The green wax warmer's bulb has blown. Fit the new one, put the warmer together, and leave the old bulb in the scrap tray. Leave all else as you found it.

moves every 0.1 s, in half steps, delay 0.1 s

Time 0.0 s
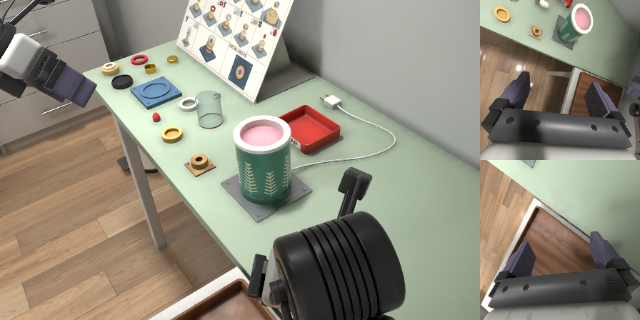C540 R512614324495588548597516480094e528624239 L436591399561578517562467429094e335583416

hold
B505500500
B518500500
B534500500
B547500500
B550500500
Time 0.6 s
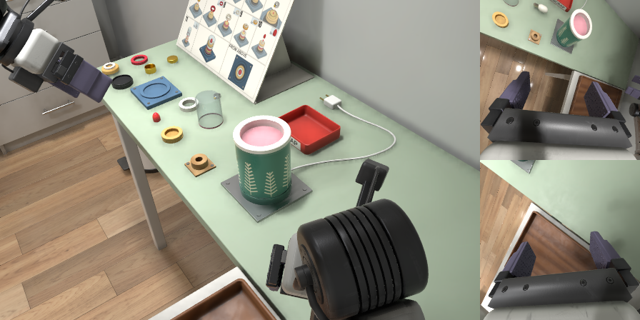C540 R520614329495588548597516480094e533624243 L443592404561578517562467429094e340583419

B545500501
B531500501
B514500500
hold
hold
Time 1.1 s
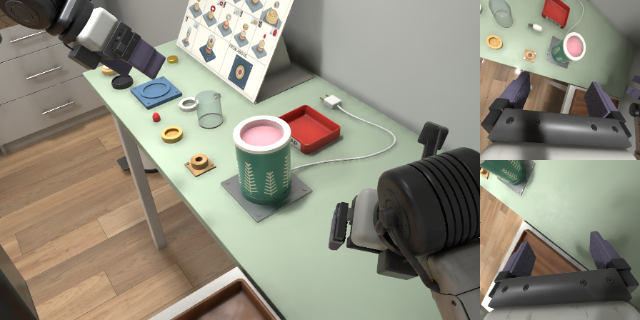C540 R535614339496588548597516480094e550624254 L458591414561578517562467429094e356583430

hold
hold
hold
hold
hold
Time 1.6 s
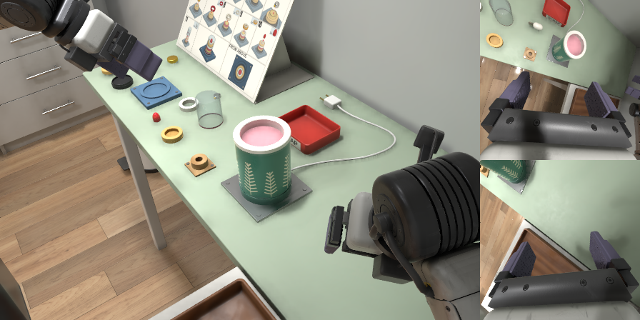C540 R534614339495588548597516480094e549624253 L457591413561578517562467429094e356583430

L502500502
L507504505498500502500
L518510513495502503500
L531518523495502505500e540520520
L546526529495504507500e551524524
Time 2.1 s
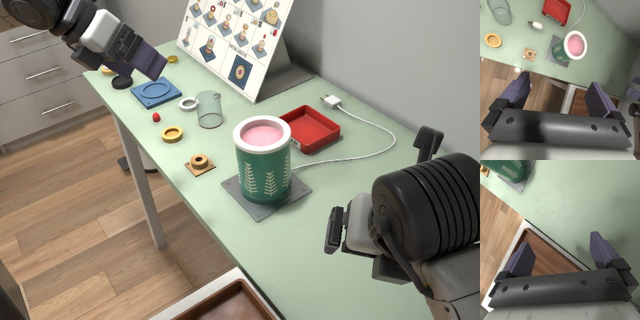C540 R534614339495588548597516480094e549624253 L459593415559579515562466430094e358585431

L558532531494506511500e571526527
L570542531495508518500e589526529
L579548526499510522500e597520528
L582550520500512524500e602510523
L583548516504514527500e607502518
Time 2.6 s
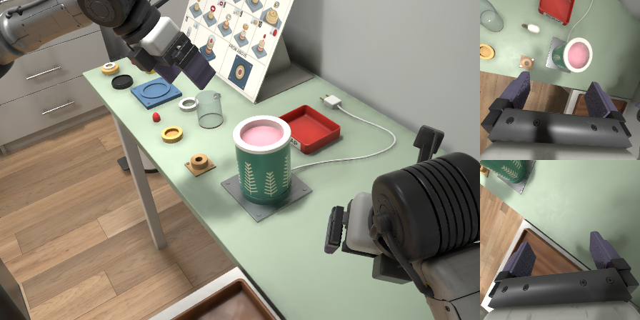C540 R534614339496588548597516480094e549624253 L477603423548587508562473426094e378591438

L577544511510514528500e605494511
L570540506512512526500e594486506
L556530504513510522500e583482500
L542522504513508518500e565482497
L528514504510504514500e547486497
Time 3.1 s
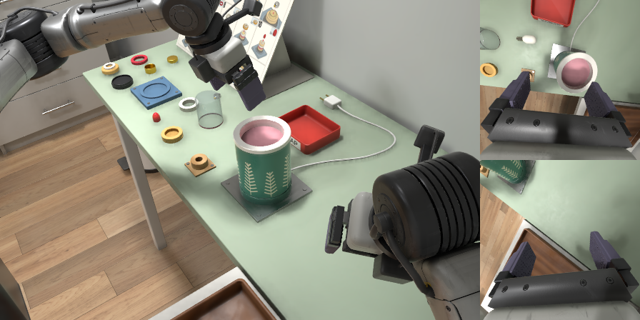C540 R534614339496588548597516480094e549624253 L495614425528595512557494418094e404589440

L516506502505502507500e527486498
L506502501502502502500e508494499
L500500502
L500500500500500500500
hold
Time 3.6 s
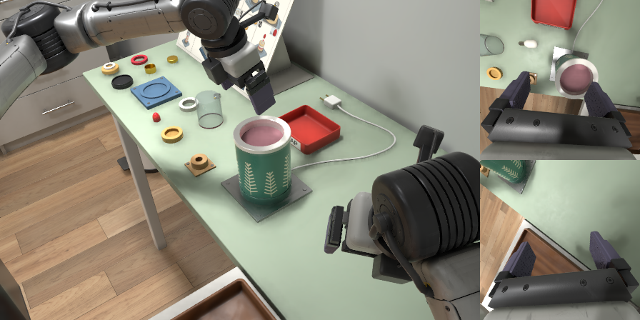C540 R534614339495588548597516480094e549624253 L498615426523596515556500417094e410587440

L500504498500500500473
L498520498
L496538497500500500460
L494552497500500500460
L494556497500500500460
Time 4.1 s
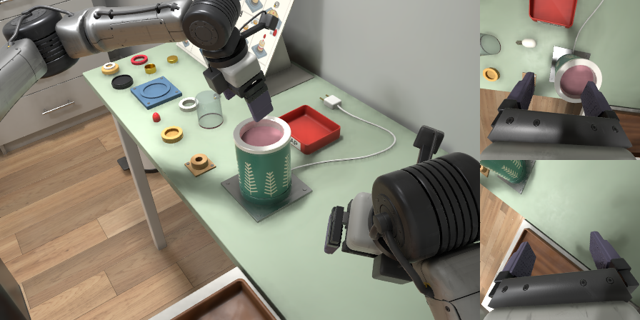C540 R534614339495588548597516480094e549624253 L498620425523596515556500417076e410588440

L496548497500500500466
L500534500
L500518500
hold
L500500500
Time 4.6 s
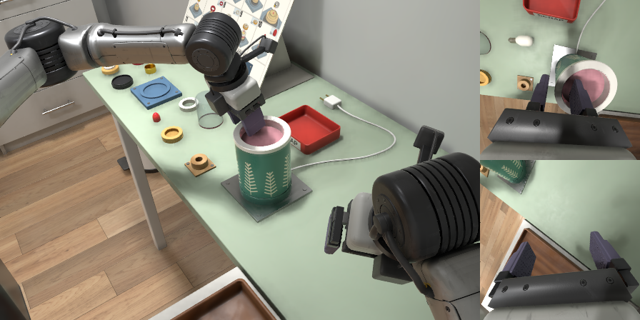C540 R534614339495588548597516480094e549624253 L497630425523596515556500417038e408593439

L500500500500500500462
hold
hold
hold
hold
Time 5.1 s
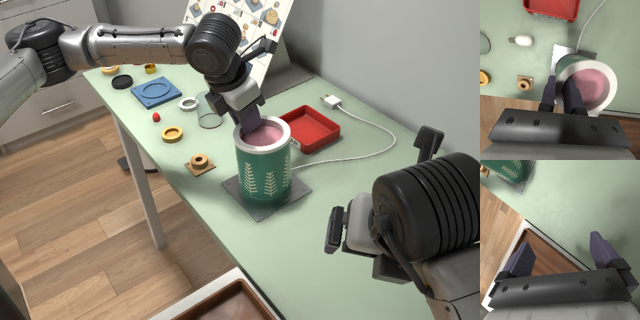C540 R534614339495588548597516480094e549624253 L497630425523596515556500417017e408593440

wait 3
L500478500
L503456496
L510448471500506500500
L521458442500512500500
L529474415500514500500
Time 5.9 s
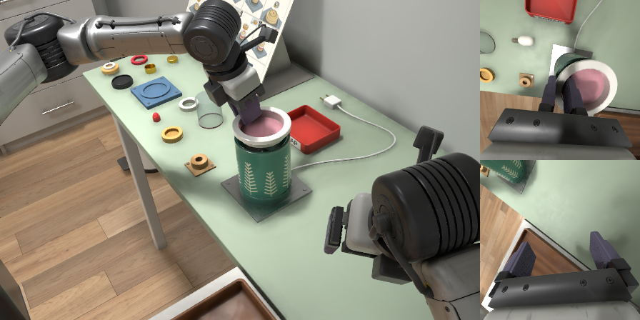C540 R534614339495588548597516480094e549624253 L498623423523596515554500416017e410591439

L535490402500514500500
L535498400500514500500
L533500400498514500500e569496482
L533504400498516500500
L532516404500516500500
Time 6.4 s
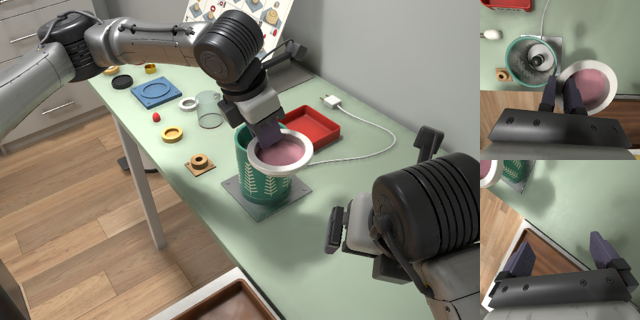C540 R534614339495588548597516480094e549624253 L506620398524596512543500410017e427590436

L525546425500516500500
L518576448498516500500
L508594475498516500500
L501598492500514500500
L500588500500512498500
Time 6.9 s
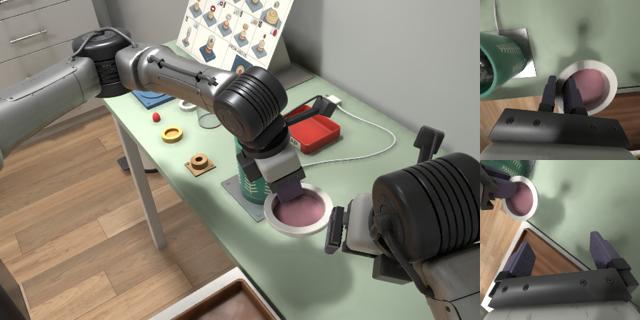C540 R534614339495588548597516480094e549624253 L512634381526596508530500405017e439597431

L500572500500510498500
L500552500500508500500
L500536502
L500520500498502500500
L500510500
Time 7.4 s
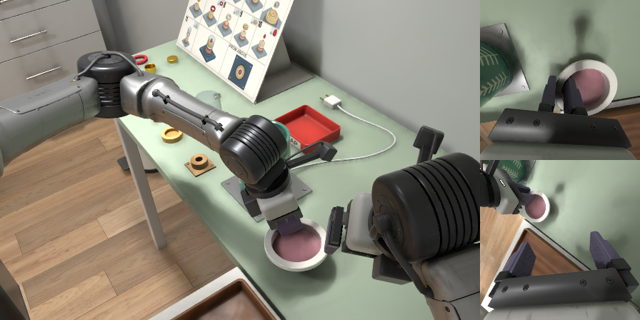C540 R534614339495588548597516480094e549624253 L512651381526596507522501402017e436606430

hold
hold
hold
L500512500
L500524500
L500528500500502500500
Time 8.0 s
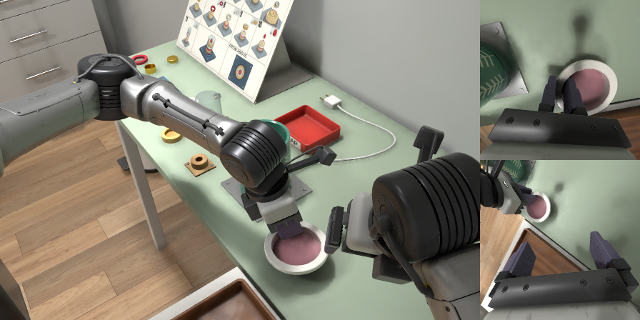C540 R534614339495588548597516480094e549624253 L512654381527596506522500402017e436607430

L500522500500502500515
L500512500
hold
hold
hold
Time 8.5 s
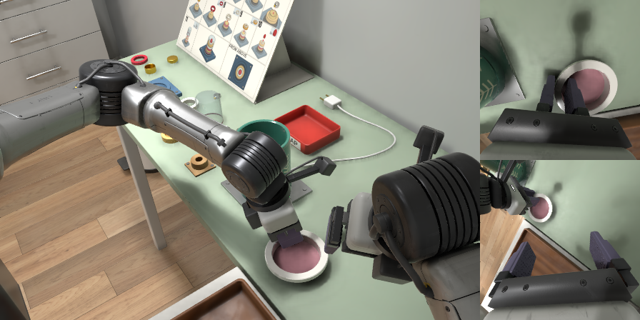C540 R534614339495588548597516480094e549624253 L512658381527596506521500402025e436610429

hold
hold
hold
L500478500
L500454502500498500500
L498428512500492498500
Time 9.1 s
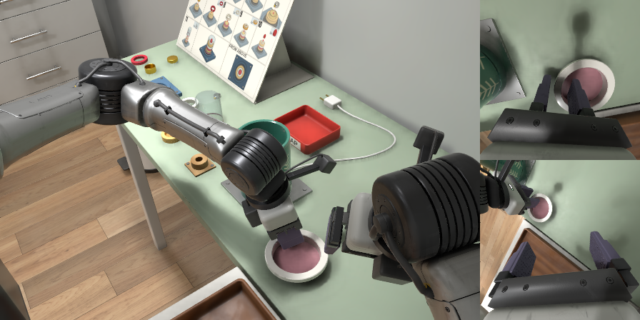C540 R534614338495588548597516480094e549624253 L512655381527596506521500402032e436609429

L495412519500486498500
L492400525502484498500
L490400529502484498500
L485410544502482498500
L480424564500480498500
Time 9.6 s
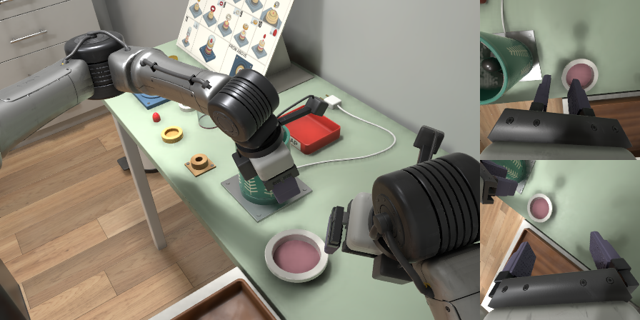C540 R534614339495588548597516480094e549624253 L510632387528596510533501406032e434598433

L474448581501480496500
L470470595503482496500e428476524
L467490598503482496500
L469500599502484498500
L473504585500486498500
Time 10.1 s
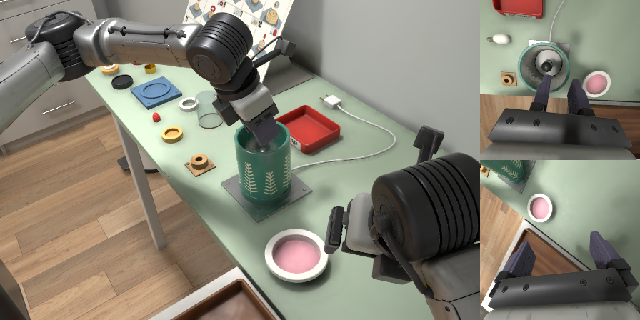C540 R534614339495588548597516480094e549624253 L502622410528595516549500413032e419590438

L478504569500490498500
L483502550500492498500
L489502535502494498500
L495500521
L498500512
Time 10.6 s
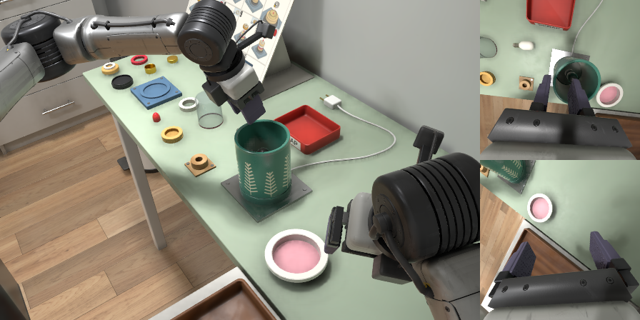C540 R534614339495588548597516480094e549624253 L498623425528594519555500417032e408591440

hold
hold
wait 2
L500518498
L500534498
L500546498
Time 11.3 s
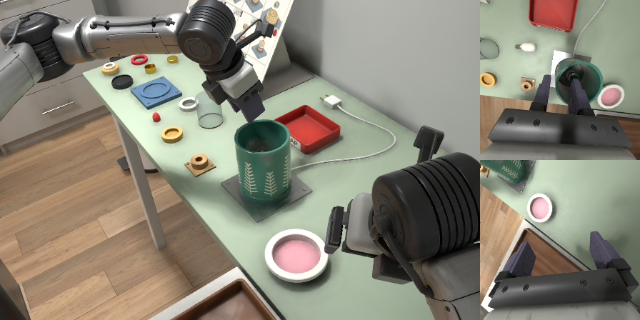C540 R534614339495588548597516480094e549624253 L498624426528594519555501417032e407591440

L500548498
L500546498
L500538500
L500520500
hold
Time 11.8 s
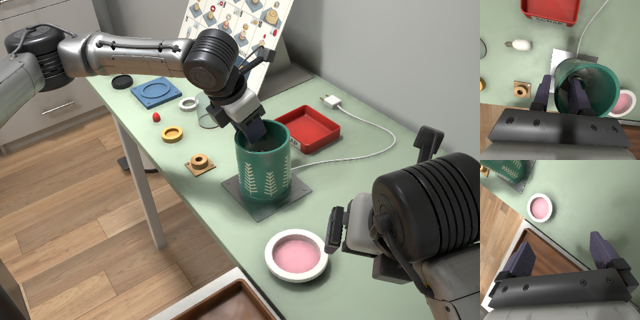C540 R534614339495588548597516480094e549624253 L498635425528594519556501417032e407596439

hold
L500500500500500500468
hold
hold
hold
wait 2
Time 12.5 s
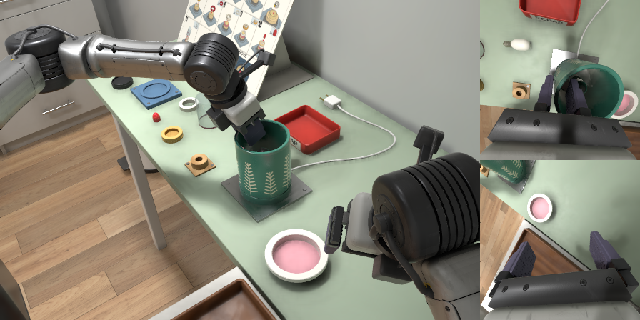C540 R534614339495588548597516480094e549624253 L498636425528594519556501417020e406596439

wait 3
L500500500500500500500
hold
hold
L500476498
L500448498
L502414500500502498500
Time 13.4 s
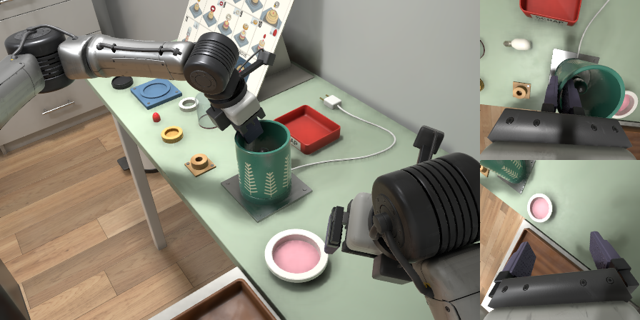C540 R534614338495588548597516480094e549624253 L497635425528594519556501417011e407596439

L506396499498504498500
L529404484498508500500e536454499
L558426466498512500500
L582458451500512500500
L595480443500512498500
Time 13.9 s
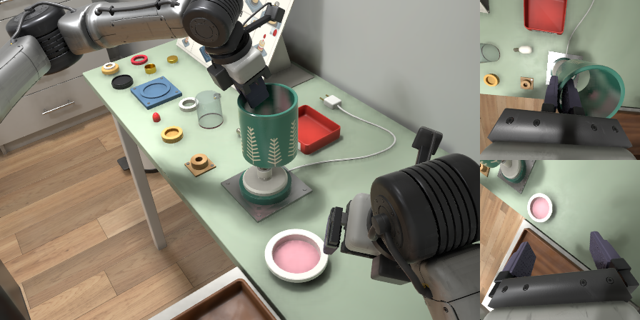C540 R533614339495588548597516480094e549624254 L503613422529594517551501414011e414586439

L598496440500512500500
L596498439498512498500
L598502442498512498500
L593514445498514498500
L575544455500514498500
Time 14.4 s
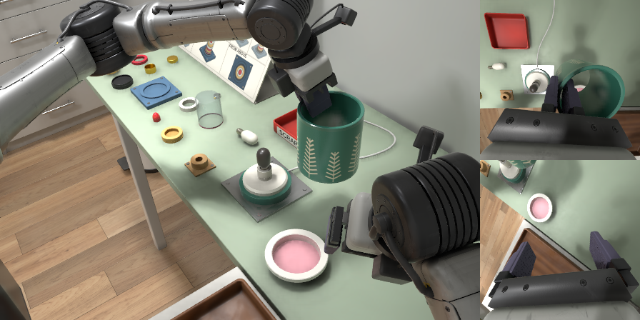C540 R534614339495588548597516480094e549624254 L528611406530594514541501409011e441585431

L551576467500514498500
L525592483498512500500
L509584495498510500500
L499564504498506498500
L499544504498504498500e492516503
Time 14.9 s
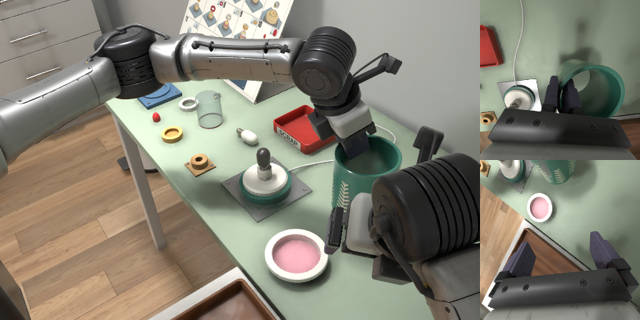C540 R534614338495588548597516480094e549624254 L540629399532594511531501405011e451594424

L500526502500504500500e494510501
L500512500e498506500
L500506500498500500500e500504500
L500498500
hold
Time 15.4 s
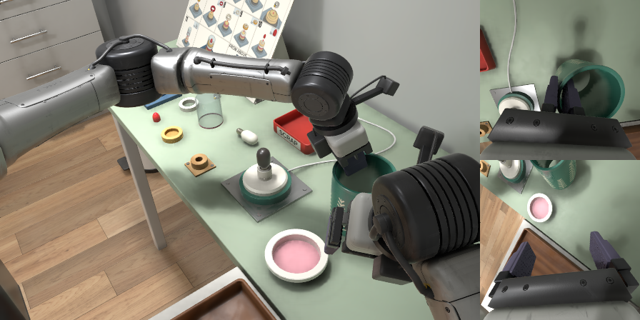C540 R534614338495588548597516480094e549624253 L540636399533594510528501404011e450597425

hold
L500510500
L500522500
L500526502
L500522500500500500515
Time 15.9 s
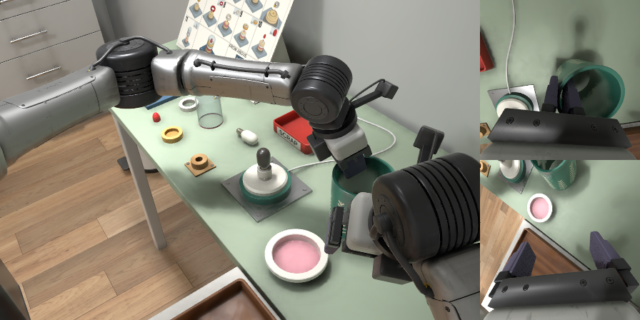C540 R534614339495588548597516480094e549624253 L540639399533594510528500404011e449599425

L500514500
hold
hold
hold
L500500500
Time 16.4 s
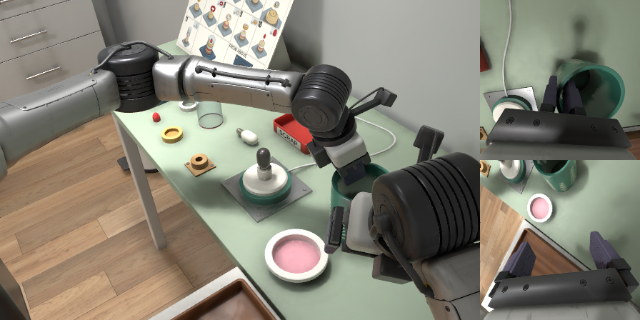C540 R534614339495588548597516480094e549624253 L540642399533594510528500404018e449600424

hold
hold
L500476500
L496452501
L478438509497500508503
